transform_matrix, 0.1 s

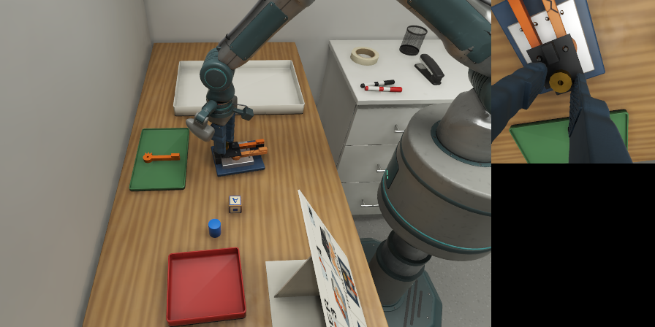R 617 182 68, 1 0 -100, -2 100 0, 33. Base. Camera 282 788 736, 27 -63 -73, -91 -42 3
matrix: -1.000 -0.017 0.006 0.617 -0.017 1.000 0.001 0.182 -0.006 0.001 -1.000 0.068; gripper: 0.033
base: 0.000 0.000 0.000

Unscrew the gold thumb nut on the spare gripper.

matrix: -0.857 0.515 0.006 0.625 0.515 0.857 0.005 0.178 -0.003 0.008 -1.000 0.069
